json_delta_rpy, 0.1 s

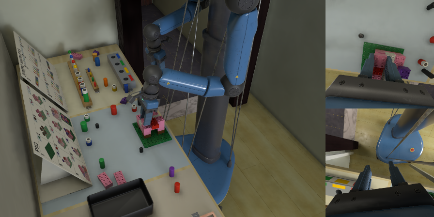R 72 -218 108, -19 -1 -98, -9 100 0, 46. L 353 28 103, 17 -5 -99, -30 -95 -1, 30. Base. Camera 948 833 1056, -49 -57 -67, -76 65 0

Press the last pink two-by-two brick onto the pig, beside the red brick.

{"left": {"position": {"x": -0.5, "y": -0.2, "z": -3.1}, "grip": 0.00}}
